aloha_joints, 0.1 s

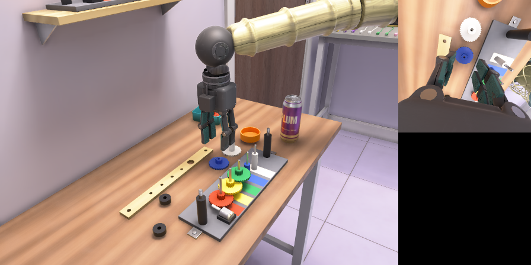R joints 121 26 68 93 -62 -82 -39, 759 -19 87, -1 0 -100, -99 -15 0, 47. Torso joints 399. Camera 294 456 488, 65 -57 -50, -69 -72 -6
[2.111, 0.448, 1.180, 1.623, -1.085, -1.425, -0.684, 0.42, 0.399]

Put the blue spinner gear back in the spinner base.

[2.086, 0.449, 1.165, 1.630, -1.116, -1.392, -0.681, 0.42, 0.399]
